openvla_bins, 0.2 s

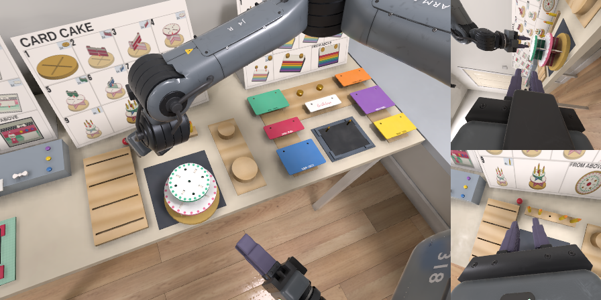R -194 -28 614, -44 5 89, 70 -61 38, 29. L 38 186 502, -72 -62 32, -5 51 86, 20. Base. Camera 646, 5 -50 -86

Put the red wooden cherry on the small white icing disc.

106 119 142 129 140 152 78 128 128 128 128 128 128 54 128 128 128
